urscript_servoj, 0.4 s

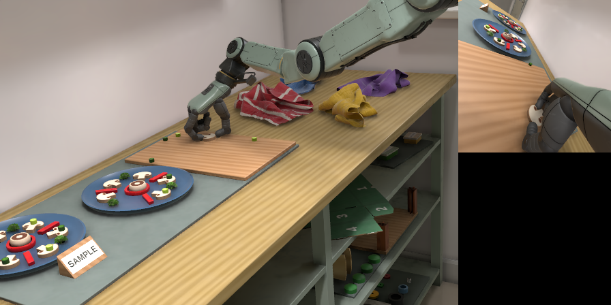R joints 25 56 36 37 -82 -78, 780 -185 16, 2 2 -100, 64 77 3, 19, tips 23 28 128, 23 81 129, 8 52 87, -14 48 77. Torso joints 603. Base. Camera -275 1278 627, 53 -78 -34, -84 -53 -10
servoj([0.4385, 0.9707, 0.6305, 0.6527, -1.4382, -1.3557])
rq_move(212)
set_thumb([0.023, 0.028, 0.128])
set_index([0.023, 0.081, 0.129])
set_middle([0.008, 0.052, 0.087])
set_ring([-0.014, 0.048, 0.077])
set_torso([0.603])
set_base([0.000, 0.000, 0.0000])

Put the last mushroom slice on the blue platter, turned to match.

servoj([0.4383, 0.9600, 0.6809, 0.6505, -1.4696, -1.3317])
rq_move(218)
set_thumb([0.022, 0.029, 0.127])
set_index([0.023, 0.078, 0.130])
set_middle([0.008, 0.052, 0.081])
set_ring([-0.014, 0.049, 0.073])
set_base([0.000, 0.000, -0.0005])
